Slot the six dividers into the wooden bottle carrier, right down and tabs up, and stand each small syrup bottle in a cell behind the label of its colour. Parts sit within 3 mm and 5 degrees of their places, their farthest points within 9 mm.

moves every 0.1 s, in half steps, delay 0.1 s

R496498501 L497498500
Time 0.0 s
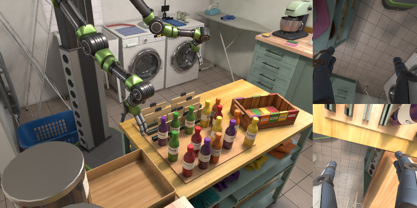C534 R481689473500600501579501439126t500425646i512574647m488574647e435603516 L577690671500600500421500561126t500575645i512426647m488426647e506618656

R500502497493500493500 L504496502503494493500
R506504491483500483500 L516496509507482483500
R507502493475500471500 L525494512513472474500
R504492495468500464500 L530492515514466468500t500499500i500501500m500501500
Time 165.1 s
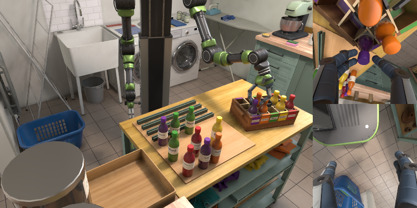C534 R459793633502600491516491402126t500425646i512574647m488574647e455663667 L644677515480595476585505448032t500525645i512476646m488476647e597649608

L462440475505510497500
L432446456510518494500t500502500
L405462438512524490500
L391474429513528489500
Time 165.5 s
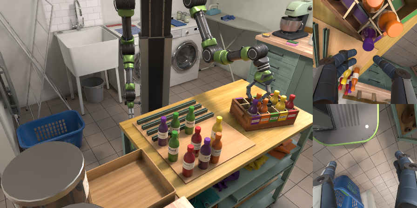C534 R459793633501600491516491402126t500425646i512574647m488574647e455663667 L638669511480596480582505443036t500527645i512474647m488474647e597647604

L386484423513530489500
L384490423513530489500
L384494423511530488500
L384496425511530488500
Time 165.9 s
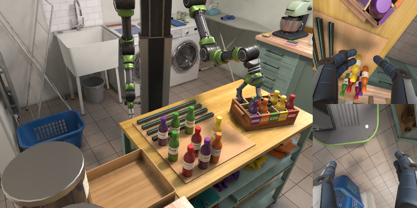C534 R459793633502600491516491402126t500425646i512574647m488574647e455663667 L621667499484598490572505431037t500528645i512474647m488474647e591642595

L382496424509530486500
L382498424509530486500
L382500422509530486500
L386502425509530486500
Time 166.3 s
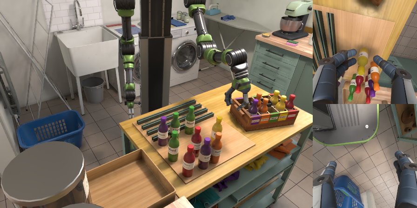C534 R459793633502600491516491402126t500425646i512574647m488574647e455663667 L603667487490600498561504421037t500528645i512474647m488474647e583634585

L400506435507526487500
L417508449505520489500
L447508470
L472504486501508496500
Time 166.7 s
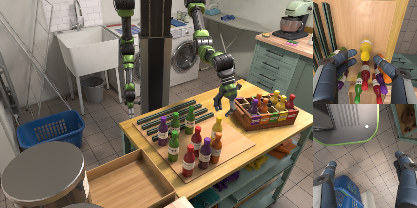C534 R459793633502600491516491402126t500425646i512574647m488574647e455663667 L588668477497600504550504413037t500528645i512474647m488474647e575624577

hold
hold
L500498502
hold
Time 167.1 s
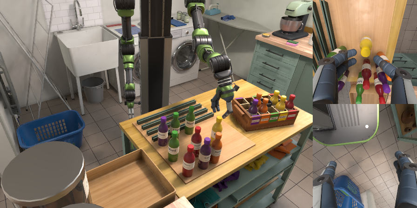C534 R459793633502600491516491402126t500425646i512574647m488574647e455663667 L586669476498600504548504412037t500528645i512474647m488474647e573622575

hold
hold
L502498502
L504500501
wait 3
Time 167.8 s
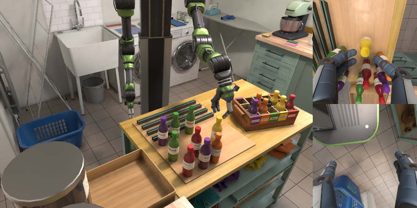C534 R459793633502600491516491402126t500425646i512574647m488574647e455663667 L586669475498600504548504412037t500528645i512474647m488474647e573621575

hold
L502512502500498502500
L502528502t500496500i500504500m500505500
L502544502t500495500i500505500
L502548502t500495500i500505500m500505500
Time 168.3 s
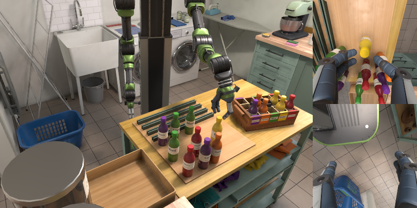C534 R459793633502600491516491402126t500425646i512574647m488574647e455663667 L586670475498600504548504412035t500527645i512474647m488475647e573621575

L500536502t500495500i500505500m500505500
Lt500495500i500505500m500505500
L499508504t500495500i500505500m500505500
Lt500495500i500500499m500501500
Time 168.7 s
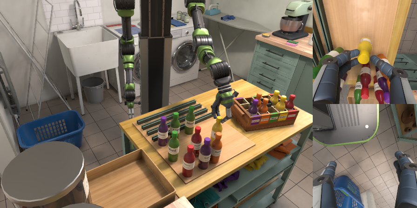C534 R459793633502600491516491402126t500425646i512574647m488574647e455663667 L586677475497600504548505413023t500520645i512480647m488481647e573622575

Lt500497499i500503499m500504499
Lt500488495i500511497m500511496
Lt500480490i500517494m500517493
Lt500477489i500519493m500519492
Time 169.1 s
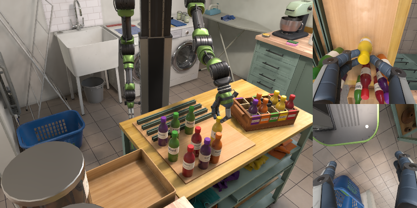C534 R459793633502600491516491402126t500425646i512574647m488574647e455663667 L586677475497600504548505413018t500518645i512482646m488483647e573622575

L502494502
L502468502
L502438502
L502394502
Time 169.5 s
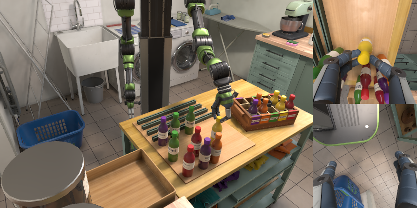C534 R459793633502600491516491402126t500425646i512574647m488574647e455663667 L586677475497600504548505413017t500516644i512482646m488483646e573622575

L501362504
L504340509498498500500
L513336515500496500500
L529342527500492500500
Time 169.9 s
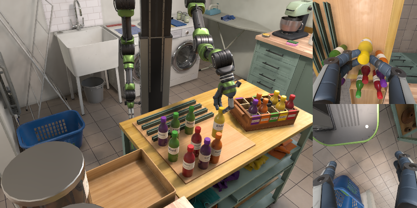C534 R459793633502600491516491402126t500425646i512574647m488574647e455663667 L587660475497600504548504413017t500516644i512482646m488483646e573620574

L548356541500488500500
L569380560502484500500
L585402576502480500500
L601430590502476500500
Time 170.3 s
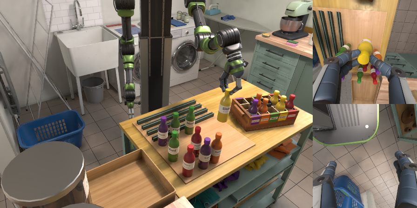C534 R459793633502600491516491402126t500425646i512574647m488574647e455663667 L593638480497600503553504415017t500516644i512482646m488483646e576616572

L607452598502474500500
L613472601502472500500
L614486603502470500500
L616492604502470500500
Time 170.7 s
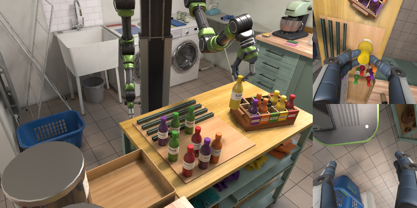C534 R459793633502600491516491402126t500425646i512574647m488574647e455663667 L609629494497600503564505423017t500516644i512482646m488483646e584621576

L616494604502470500500
L616494604502472500500
L615494601502472500500
L614494603502472500500
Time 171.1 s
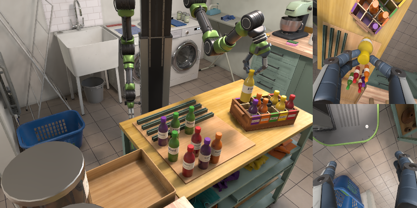C534 R459793633502600491516491402126t500425646i512574647m488574647e455663667 L627629509495600503575505434017t500516644i512482646m488483646e594627583

L615492601502472500500
L614494603502472500500
L614494603500472500500t500479490i500519492
L612498603500472500500
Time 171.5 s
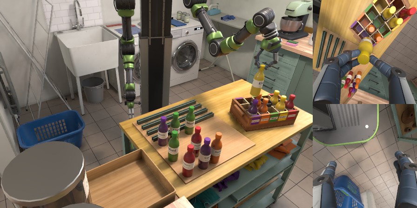C534 R459793633501600491516491402126t500425646i512574647m488574647e455663667 L646629525494600503584506447017t500516644i512482646m488483646e603630589

L613504601500472500500
L609518598502472500500
L606536595502472500500
L590564584502476500500
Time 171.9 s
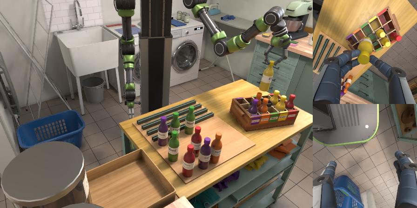C534 R459793633501600491516491402126t500425646i512574647m488574647e455663667 L664631540493600502591507460017t500516644i512482646m488483646e612632597

L573588569500480500500
L548598550500486498500
L530592531
L513564517
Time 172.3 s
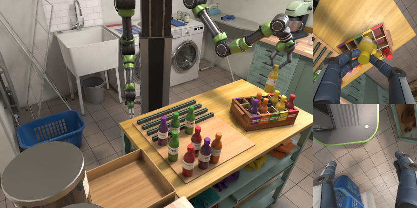C534 R459793633501600491516491402126t500425646i512574647m488574647e455663667 L677644552493600502595508471017t500516644i512482646m488483646e616638606

hold
hold
hold
hold
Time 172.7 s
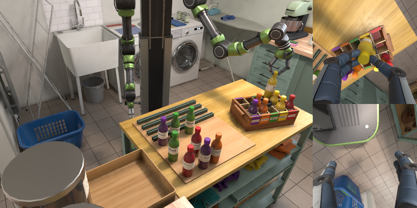C534 R459793633501600491516491402126t500425646i512574647m488574647e455663667 L679653553493600502596507473017t500516644i512482646m488483646e614641609

hold
hold
hold
L495490503
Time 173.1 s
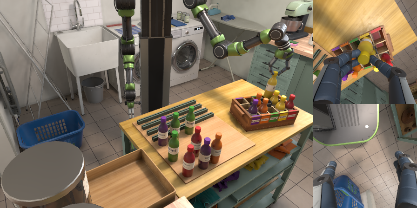C534 R459793633501600491516491402126t500425646i512574647m488574647e455663667 L679653553493600502596507473017t500516644i512482646m488483646e614641609

L493490503
hold
hold
hold
L498494500
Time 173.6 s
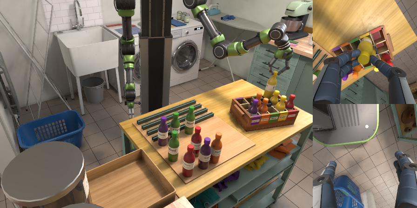C534 R459793633501600491516491402126t500425646i512574647m488574647e455663667 L679653553494600502596507473017t500516644i512482646m488483646e614642609

L501500496502500500500
L501514496
L498534498
L498564502
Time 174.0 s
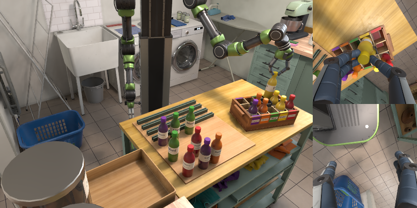C534 R459793633501600491516491402126t500425646i512574647m488574647e455663667 L679654553493600503596507473017t500516644i512482646m488483646e614641609

L496586501
L495596503
L495590503
L495570503
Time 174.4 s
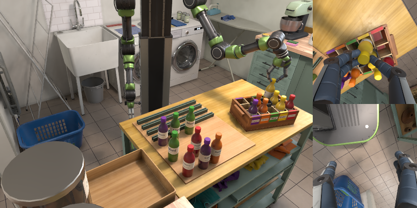C534 R459793633501600491516491402126t500425646i512574647m488574647e455663667 L679666553493600503596508473017t500516644i512482646m488483646e611645612

L497552503t500484493i500515494m500514495
L498526502t500495498i500505498m500505498
Lt500501500i500499500m500499500
Lt500502500i500498500m500498500
